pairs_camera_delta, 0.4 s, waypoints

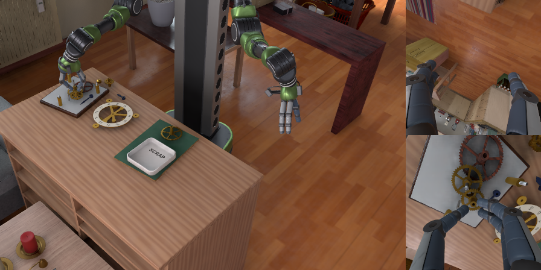R -553 -207 1973, 1 73 68, 98 -14 13, 15, tips 0 -17 145, 12 15 146, -12 15 147. L 309 -39 1585, 11 96 25, 47 -28 84, 126, tips 0 75 145, 12 -74 147, -12 -74 147. Base. Camera 2073, 4 -74 -67

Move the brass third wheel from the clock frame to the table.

R: position x=-2 y=+17 z=+15 rotation rx=+0.1 ry=-0.2 rz=-0.2 grip=-1 thumb thumb_x=+0 thumb_y=+0 thumb_z=+0 index index_x=+0 index_y=-1 index_z=+0 middle middle_x=+0 middle_y=+0 middle_z=+0 | L: position x=-1 y=-1 z=+0 rotation rx=-0.1 ry=+0.0 rz=+0.0 | base forward=+0 left=+0 turn_left=+0.0
